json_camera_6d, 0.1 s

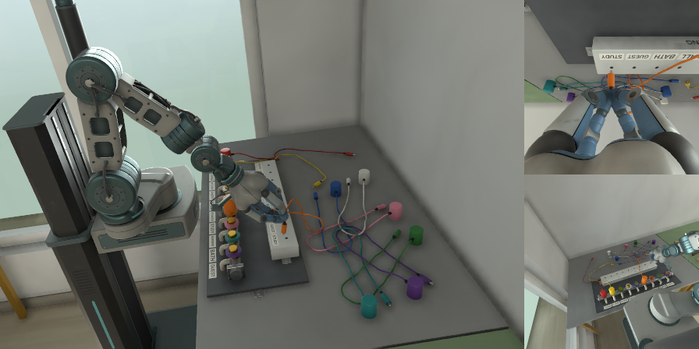R 44 105 1095, 68 59 44, 44 -80 41, 0, tips 0 -8 160, 11 0 161, 0 11 159, -12 0 160. Base. Camera 782, -10 -85 -52
{"arm": {"position": [0.044, 0.105, 1.095], "rotation": [-0.590, 0.082, 0.803, 0.439, -0.802, 0.405], "gripper": 0.000, "thumb": [0.000, -0.008, 0.160], "index": [0.011, 0.000, 0.161], "middle": [0.000, 0.011, 0.159], "ring": [-0.012, 0.000, 0.160]}, "base": [0.000, 0.000, 0.000]}

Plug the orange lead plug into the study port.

{"arm": {"position": [0.050, 0.111, 1.100], "rotation": [-0.600, 0.072, 0.797, 0.449, -0.794, 0.410], "gripper": 0.000, "thumb": [0.000, 0.004, 0.155], "index": [-0.005, 0.000, 0.153], "middle": [0.000, -0.002, 0.152], "ring": [0.003, 0.000, 0.153]}, "base": [0.000, 0.000, 0.000]}
